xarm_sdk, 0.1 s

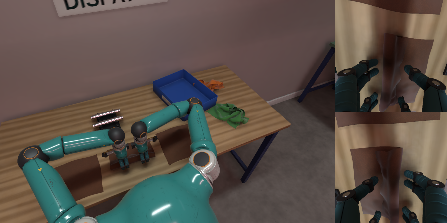R 381 -101 39, 10 -3 -99, -98 15 -11, 55, tips 0 -37 145, 12 35 146, -12 35 147. L 400 -1 43, 11 -1 -99, 98 -15 11, 56, tips 0 37 145, 12 -36 147, -12 -35 147. Base. Camera -181 104 977, 58 -37 -72, -53 -85 1
right.set_servo_cartesian([380.8, -101.4, 39.0, -174.0, -0.5, -99.0])
right.set_gripper_position(373)
right.move_thumb(0.0, -37.0, 145.5)
right.move_index(11.5, 35.5, 146.3)
right.move_middle(-11.5, 35.5, 146.7)
left.set_servo_cartesian([400.0, -1.2, 42.7, 173.8, -0.1, 81.3])
left.set_gripper_position(375)
left.move_thumb(0.0, 37.0, 145.5)
left.move_index(11.5, -36.0, 146.6)
left.move_middle(-11.5, -35.4, 146.9)
base.move(0.0, 0.0, 0.0)

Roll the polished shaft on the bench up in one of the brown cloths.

right.set_servo_cartesian([379.8, -101.5, 33.2, -174.1, 0.0, -99.0])
right.set_gripper_position(378)
right.move_thumb(0.0, -37.3, 145.5)
right.move_index(11.5, 35.7, 146.3)
right.move_middle(-11.5, 36.1, 146.7)
left.set_servo_cartesian([400.0, -1.1, 36.7, 174.3, 0.1, 81.3])
left.set_gripper_position(376)
left.move_thumb(0.0, 36.8, 145.7)
left.move_index(11.5, -36.4, 146.6)
left.move_middle(-11.5, -35.8, 146.9)
